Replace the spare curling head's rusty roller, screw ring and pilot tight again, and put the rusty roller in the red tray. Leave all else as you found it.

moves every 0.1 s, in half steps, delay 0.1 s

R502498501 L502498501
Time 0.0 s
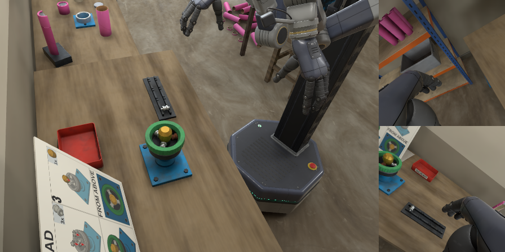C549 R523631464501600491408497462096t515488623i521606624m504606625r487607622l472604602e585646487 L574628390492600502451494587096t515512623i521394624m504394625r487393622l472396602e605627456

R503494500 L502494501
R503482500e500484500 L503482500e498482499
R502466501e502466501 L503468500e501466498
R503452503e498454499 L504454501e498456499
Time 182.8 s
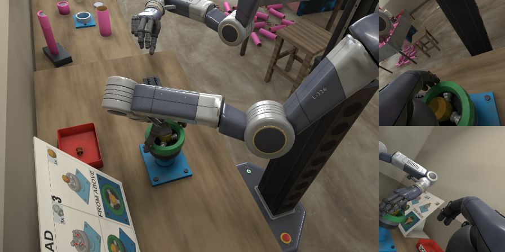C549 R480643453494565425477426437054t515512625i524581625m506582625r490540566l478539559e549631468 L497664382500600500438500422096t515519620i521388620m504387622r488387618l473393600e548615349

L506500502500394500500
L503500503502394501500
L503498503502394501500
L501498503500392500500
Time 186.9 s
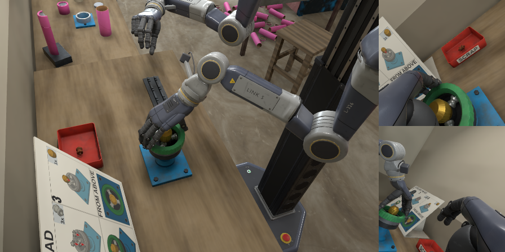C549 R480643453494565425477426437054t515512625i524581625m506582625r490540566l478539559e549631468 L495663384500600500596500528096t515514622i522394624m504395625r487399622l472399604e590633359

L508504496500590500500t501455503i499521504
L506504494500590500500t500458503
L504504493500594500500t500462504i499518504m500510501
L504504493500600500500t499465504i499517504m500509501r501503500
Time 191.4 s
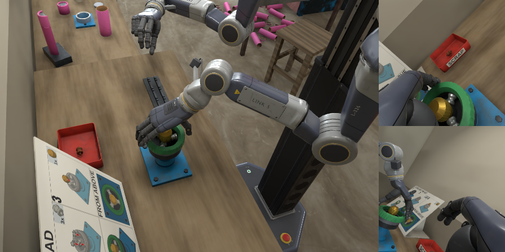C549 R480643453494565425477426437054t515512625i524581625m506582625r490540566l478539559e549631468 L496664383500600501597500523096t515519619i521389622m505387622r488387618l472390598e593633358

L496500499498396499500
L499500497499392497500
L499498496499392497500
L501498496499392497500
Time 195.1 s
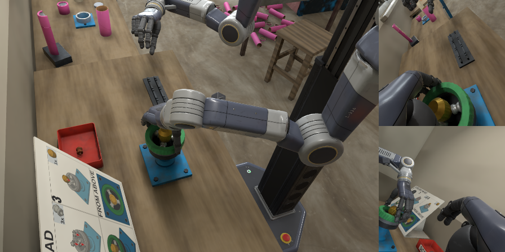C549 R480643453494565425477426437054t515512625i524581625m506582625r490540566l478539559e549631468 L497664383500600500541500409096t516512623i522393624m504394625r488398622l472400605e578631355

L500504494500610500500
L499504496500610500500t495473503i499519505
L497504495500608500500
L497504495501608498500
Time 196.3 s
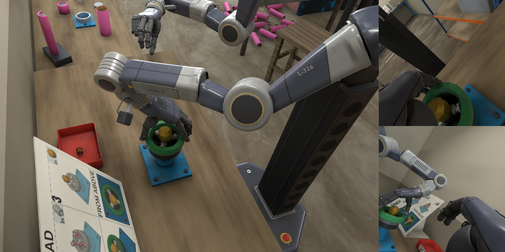C549 R480643453494565425477426437054t515512625i524581625m506582625r490540566l478539559e549631468 L496664381500600500400500494096t515512623i522393624m504394625r488397622l472400605e538606357

Lt499494502i500505502m500502501r500501500
L502502501t500501500i500499500m500499500r500499500
Lt500502500i500498499m500498499r500498500l500498499
Lt500502499i500497498m500497498r500497500l500497498
L500502500500494500500t500502499i500495497m500496497r500496499l500496497
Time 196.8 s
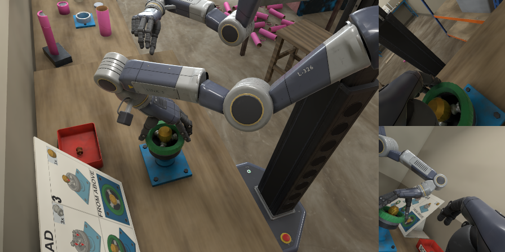C549 R480643453494565425477426437054t515512625i524581625m506582625r490540566l478539559e549631468 L496664381500600500400500494096t515515622i522391623m504392625r488395622l472399604e538606357

L502500501500476500500t500508496i499495496m500494497r500493497l500493495
L504500499500454500500t500505497i499494495m500497499l500493495e511510480
L504500499500426500500t500502498i498493493r500495497
L506498500500404500500t500498500i499496495l500497499
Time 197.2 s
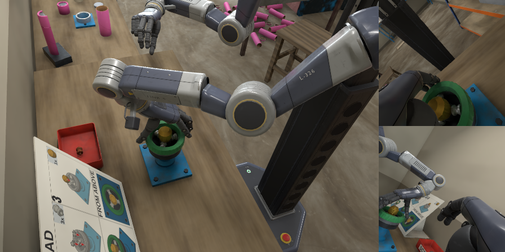C549 R480643453494565425477426437054t515512625i524581625m506582625r490540566l478539559e549631468 L496664382500600500405500470096t515522619i521386620m504387622r488388619l472392599e540607355

L508498501500394500500i500501501
L506500500500392500500i500504504
L506500502500394500500t501500500
L505498504500394500500i500503502
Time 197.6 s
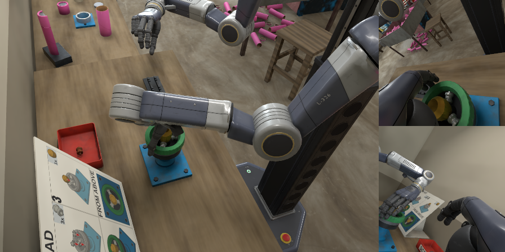C549 R480643453494565425477426437054t515512625i524581625m506582625r490540566l478539559e549631468 L497664382500600500455500411096t515519619i521386620m504387622r488387618l472390598e553619351

L503498503500392500500
L501500503500392500500
L501500503500394500500
L501500504499396502500
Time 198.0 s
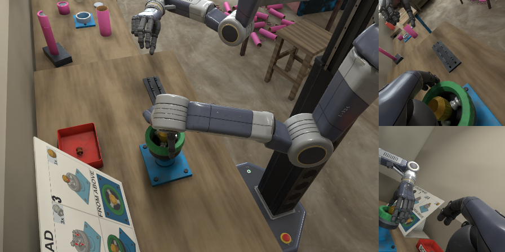C549 R480643453494565425477426437054t515512625i524581625m506582625r490540566l478539559e549631468 L497664383501600500534500406096t515519619i521388621m504387622r488387618l472390598e574629354

L501498504499398502500
L501498504500402500500
L499500504500406500500
L499500504499410502500
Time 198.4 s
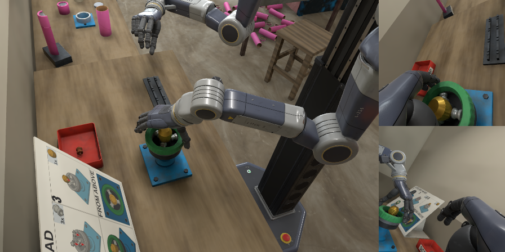C549 R480643453494565425477426437054t515512625i524581625m506582625r490540566l478539559e549631468 L496664383501600500590499456096t515519619i521388621m504387622r488387618l472390598e591632358

L497500503499410502500
L497500501500408500500
L497500501498406499500
L497500501498402499500
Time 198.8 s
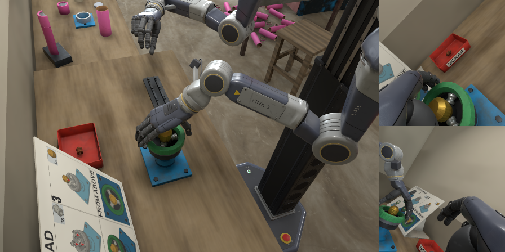C549 R480643453494565425477426437054t515512625i524581625m506582625r490540566l478539559e549631468 L496664383500600501597500523096t515519619i521388621m504387622r488387618l472390598e593633358

L498500499498396499500
L499500497498392499500
L499498497499392497500
L499498496499392497500
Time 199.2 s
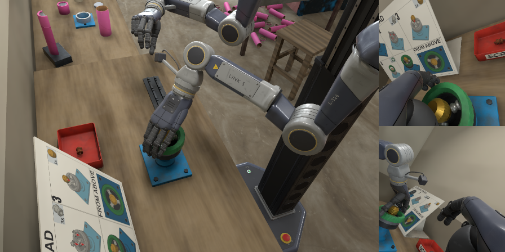C549 R480643453494565425477426437054t515512625i524581625m506582625r490540566l478539559e549631468 L495665383499600501553500585096t516519619i521388621m504387622r488387618l472390598e577630363

L501498496501396498500
L505496497501414498500
L505496497499438497500
L504498499499466497500
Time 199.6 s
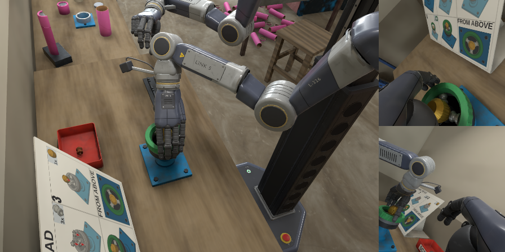C549 R480643453494565425477426437054t515512625i524581625m506582625r490540566l478539559e549631468 L495664382500600500486500599096t516519619i521388621m504387622r488387618l472390598e561623373

hold
hold
Li500502501m500502501
Lt500491504i500511504m500510503r500509504l500507505
Lt499489505i500512504m500513503r500512504l500509506
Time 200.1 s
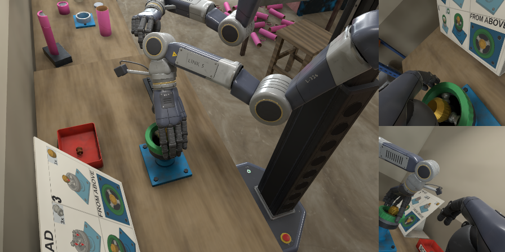C549 R480643453494565425477426437054t515512625i524581625m506582625r490540566l478539559e549631468 L495664382500600500476500597096t516519619i521388621m504387622r488387618l472390598e558621376

Lt500489505i500507503l500507504
L502500501502502501500t500496501i500501500m500499500r500503501
L502500501t500481503i500508502m500503500
L502500501500506500500t501465504i500517504m500508501r500503501
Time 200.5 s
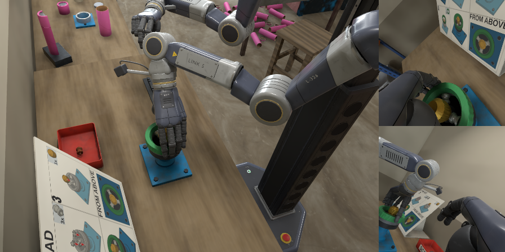C549 R480643453494565425477426437054t515512625i524581625m506582625r490540566l478539559e549631468 L495664382500600500477500597096t515515622i521393623m504394625r488397622l472400605e558621376

L502502501500524500500t501460504i499520504m500511501r500505501
L503502499497546501500t501460504i499523505m500516501r500506501l499498499
L503502499497572501500t501458503i499527506m501517502r500507501l499500500
L503502499500594500500t500459503
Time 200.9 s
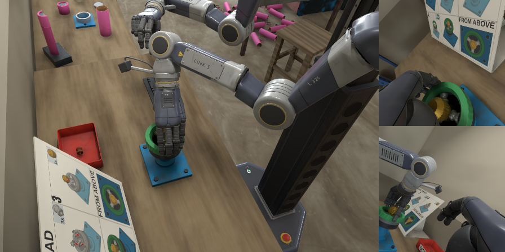C549 R480643453494565425477426437054t515512625i524581625m506582625r490540566l478539559e549631468 L495664383500600501494499600096t516511623i521394623m503393624r487397622l473401605e561623373

L504502501500606500500t500460503i500524505m501515501
L506504502500608500500t500462504i500522505m501512501r501504501
L506504500500606500500t500459504i499523505m501513501l500498499
L506504500500606500500t500456504i499524505
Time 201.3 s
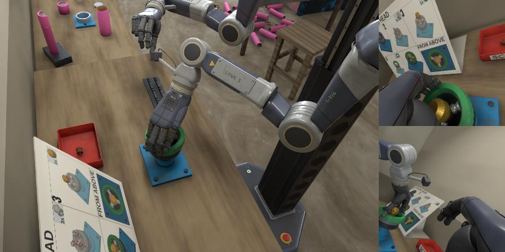C549 R480643453494565425477426437054t515512625i524581625m506582625r490540566l478539559e549631468 L495664383500600500563500577096t516513623i521395624m504395625r487399622l472403606e577630363

L506504500500602500500
L507504498500596500500t499455504
L506504496500592500500
L506504496500590500500
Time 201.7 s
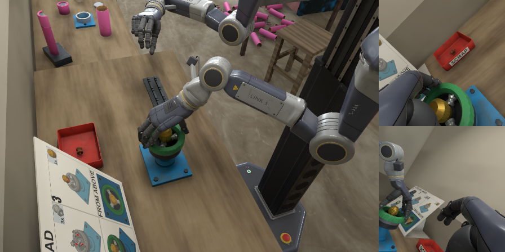C549 R480643453494565425477426437054t515512625i524581625m506582625r490540566l478539559e549631468 L496664384500600500599500513096t516513623i521394624m504396625r487399622l473403606e592632358

L506504496500590500500
L504504493500592500500
L504506493500596500500
L503506492498602499500
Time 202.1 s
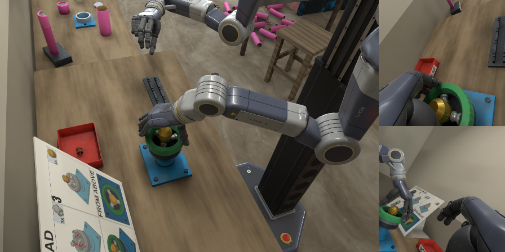C549 R480643453494565425477426437054t515512625i524581625m506582625r490540566l478539559e549631468 L497664384500600500585500448096t516514623i521395624m504396626r488399622l473403606e591632358

L503504492500606500500
L501504492500606500500t497455503r501503500
L501506492500606500500
L499504491499608502500e400460483
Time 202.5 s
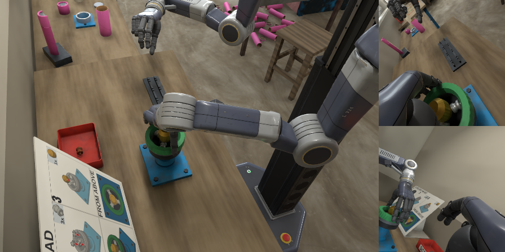C549 R480643453494565425477426437054t515512625i524581625m506582625r490540566l478539559e549631468 L497664383500600500525500403096t517514623i522394624m504396626r488399622l473403606e574629354

L498504493499604502500
L497504495500592500500t496456503i498525505m501514500r501505501
L497504495500578500500
L497504495499566502500
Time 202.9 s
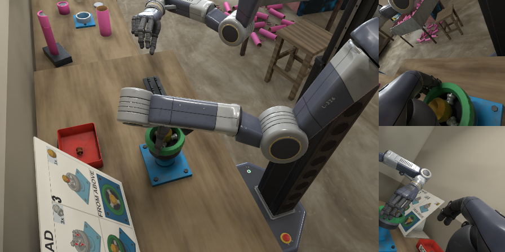C549 R480643453494565425477426437054t515512625i524581625m506582625r490540566l478539559e549631468 L497664382500600501452501412096t517513623i522394624m504395626r488398622l473403606e555620351

L497504497499554502500
L497504497500544500500
L499504497500534500500t494457503i498526505
L499504497500520500500
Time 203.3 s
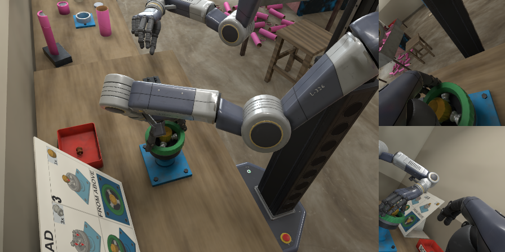C549 R480643453494565425477426437054t515512625i524581625m506582625r490540566l478539559e549631468 L497664382500600500421500439096t518512623i521393624m504395625r488398622l473403606e546613352

hold
hold
L499504497500518500500t492457503m502514501
L499504497500532500500
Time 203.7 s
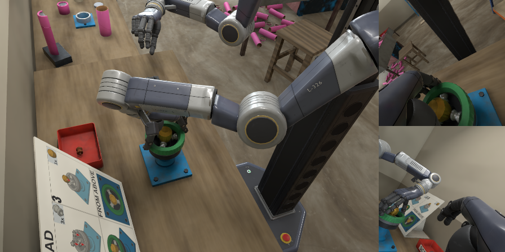C549 R480643453494565425477426437054t515512625i524581625m506582625r490540566l478539559e549631468 L497664382500600500417500445096t518512623i521394624m504395625r488398622l473403606e544612352

L499504497500526500500
Lt484458502i502527506m504515501r502505501
Lt479458501i503528506
Lt477459501m505515501
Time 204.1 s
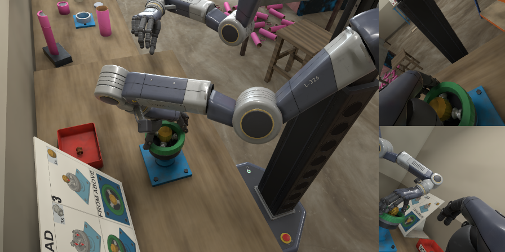C549 R480643453494565425477426437054t515512625i524581625m506582625r490540566l478539559e549631468 L496664382500600500411500455096t525511624i517392623m502395625r487399622l473403606e542610353

Lt486468503i502521505m502511501r502504500
Lt494490502i501507502m501504500r501501500l500499500
Lt501501500i500499500m500499500r500499500
Lt500502499i500497499m500498500r500498500l500498499
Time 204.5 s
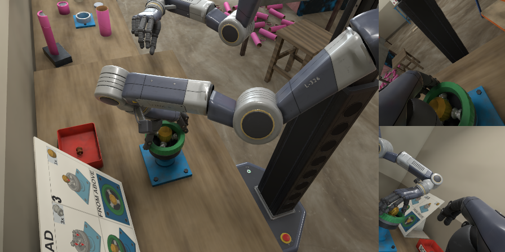C549 R480643453494565425477426437054t515512625i524581625m506582625r490540566l478539559e549631468 L496664382500600500411500455096t524511624i518392623m502394625r487398622l473403606e542610353

Lt500504498i500497498m501497499r500498500l500497499
Lt499505498i500497498m501497498r500496499l500496498
Lt496512493i501492494m502489492r500484492l500485490
Lt495511494i503489492
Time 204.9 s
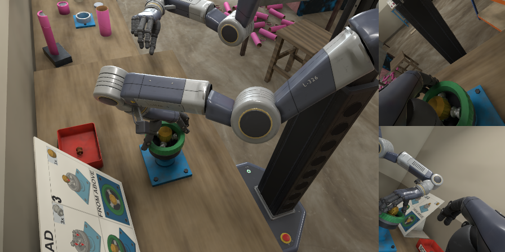C549 R480643453494565425477426437054t515512625i524581625m506582625r490540566l478539559e549631468 L496665382500600500409500458096t525515622i517388621m502390624r487395622l472400605e542610354

Lt495507495i504489492m501493495r500490494
Lt494502498i503498498r500497498l500495496
Ll499497498
Lt496500500i500504503
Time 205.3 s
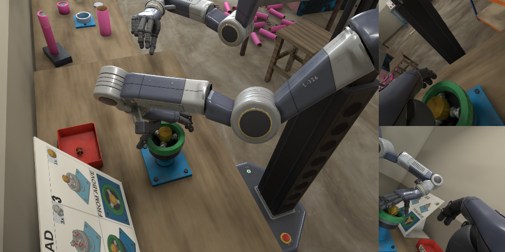C549 R480643453494565425477426437054t515512625i524581625m506582625r490540566l478539559e549631468 L496665381500600500409500458096t519525616i521377614m504381617r487381614l472386595e542610354

hold
Ll500499499
hold
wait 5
L503496499500498500500
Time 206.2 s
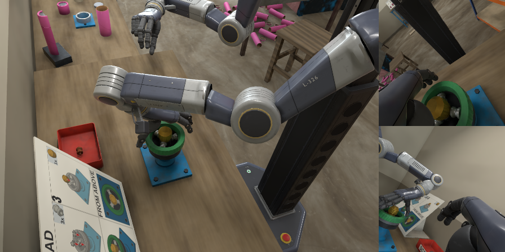C549 R480643453494565425477426437054t515512625i524581625m506582625r490540566l478539559e549631468 L496665381500600500409500458096t515525616i521381617m504381617r487381614l472385595e542610354

L504490499500484500500
L504484499502464501500
L504474499502444501500
L504466501500430500500
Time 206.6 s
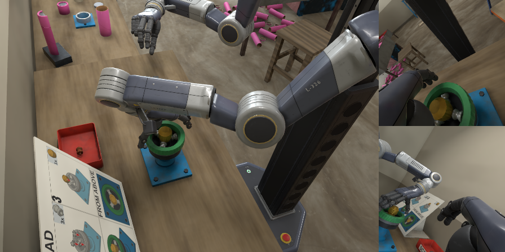C549 R480643453494565425477426437054t515512625i524581625m506582625r490540566l478539559e549631468 L496662382500600501418500442096t515525616i521381617m504381617r487381614l472385594e544612352

L504462501500420500500
L504460501500414500500
L506458502500410500500
L508460496503414499500
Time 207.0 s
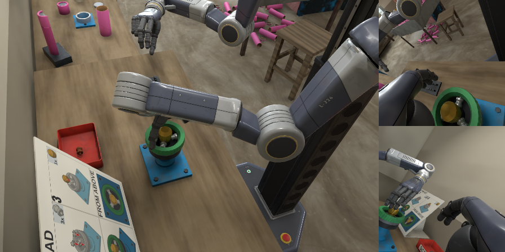C549 R480643453494565425477426437054t515512625i524581625m506582625r490540566l478539559e549631468 L496654382500600500467500406096t515525616i521381617m504381617r487381614l472385594e555620351

L519468468512426502500
L534476437523442506500
L546486412531454508500
L551492399535462510500
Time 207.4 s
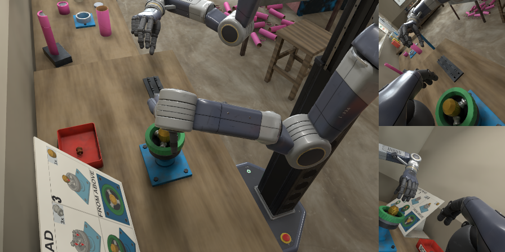C549 R480643453494565425477426437054t515512625i524581625m506582625r490540566l478539559e549631468 L501647374495599511518512402096t515525616i521381617m504381617r487381614l472385594e571628352

L552494395536464512500
L552494395538466513500
L551494397538466513500
L553494398537466510500
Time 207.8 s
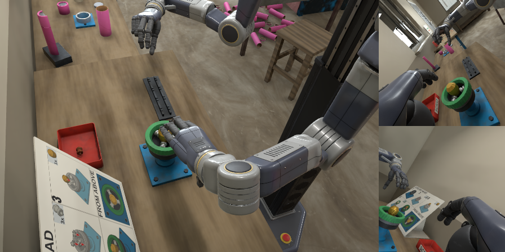C549 R480643453494565425477426437054t515512625i524581625m506582625r490540566l478539559e549631468 L512645352479591535541541418096t515525616i521381617m504381617r487381614l472385595e585632354

L553494398537466510500
L553496400536466512500
L549496405534468511500
L543496415530472510500
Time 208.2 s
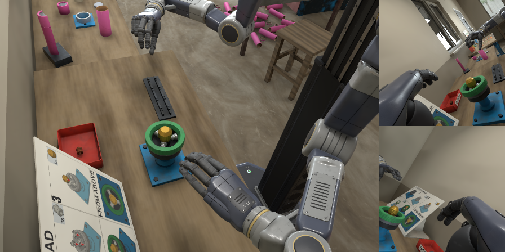C549 R480643453494565425477426437054t515512625i524581625m506582625r490540566l478539559e549631468 L522644330460576550554564446096t515525616i521381617m504381617r487381614l472385595e588632354

L534498436523478508500e501498477
L523498457516484503500e509498480
L513498479508492501500
L504498495
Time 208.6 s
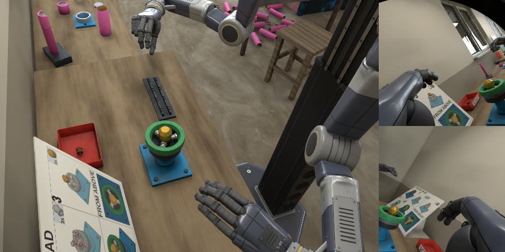C549 R480643453494565425477426437054t515512625i524581625m506582625r490540566l478539559e549631468 L528643318448566555558574466096t515525616i521381617m504381617r487381614l472385595e588632350

hold
hold
hold
hold
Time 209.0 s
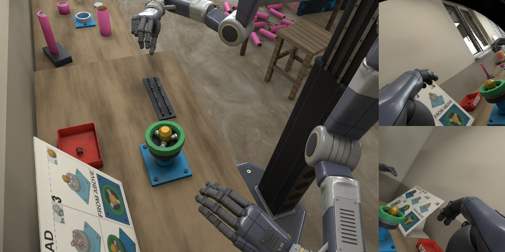C549 R480643453494565425477426437054t515512625i524581625m506582625r490540566l478539559e549631468 L528643318448566555558574466096t515525616i521381617m504381617r487381614l472385595e588632350

hold
hold
hold
hold
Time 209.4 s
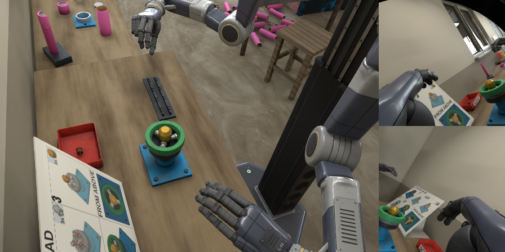C549 R480643453494565425477426437054t515512625i524581625m506582625r490540566l478539559e549631468 L528643318448566555558574466096t515525616i521381617m504381617r487381614l472385595e588632350

hold
hold
hold
hold
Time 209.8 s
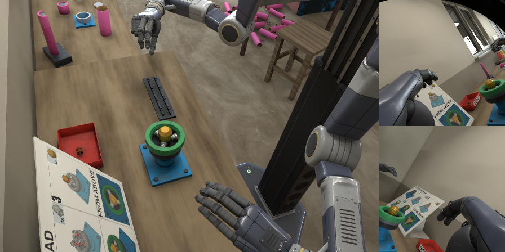C549 R480643453494565425477426437054t515512625i524581625m506582625r490540566l478539559e549631468 L528643318448566555558574466096t515525616i521381617m504381617r487381614l472385595e588632350

done
